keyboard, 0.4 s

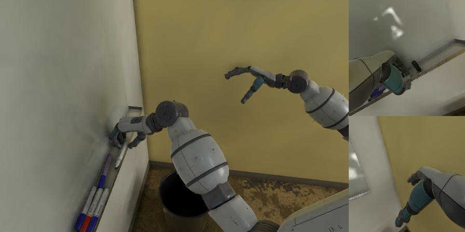R 279 648 969, -81 58 -12, -40 -39 83, 119, tips 21 -14 152, 30 130 154, 6 130 155. L -175 695 664, -28 96 3, 95 28 -13, 16, tips 22 -45 150, 30 -81 154, 5 -82 155. Camera 1427, 0 64 76, 100 0 0

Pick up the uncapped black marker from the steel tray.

L> r3 w1 j4 z5 thumb -1 8 2 index 0 -6 2 middle 0 -1 1
